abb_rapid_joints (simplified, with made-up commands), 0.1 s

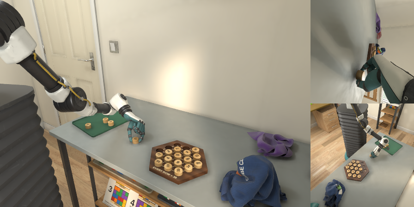R joints 25 11 40 -36 -97 67, 330 -454 795, -70 -7 -71, 11 -99 0, 16, tips 14 25 124, 15 66 125, 6 45 63, -10 42 56, -22 42 51. Torso joints 448. Base. Camera -492 -715 1359, 90 18 -40, 19 -98 -1
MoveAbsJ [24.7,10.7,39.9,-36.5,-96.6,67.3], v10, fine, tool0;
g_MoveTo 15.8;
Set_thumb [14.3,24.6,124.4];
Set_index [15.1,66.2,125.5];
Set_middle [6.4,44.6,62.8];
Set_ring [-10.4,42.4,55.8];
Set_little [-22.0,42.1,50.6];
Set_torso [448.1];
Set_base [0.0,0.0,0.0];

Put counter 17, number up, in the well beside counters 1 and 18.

MoveAbsJ [24.1,10.8,40.9,-36.5,-96.6,67.6], v40, fine, tool0;
g_MoveTo 15.5;
Set_thumb [14.3,23.1,124.4];
Set_index [15.1,66.8,125.5];
Set_ring [-10.6,42.7,55.5];
Set_little [-21.7,42.1,50.5];
Set_base [0.1,0.0,0.0];
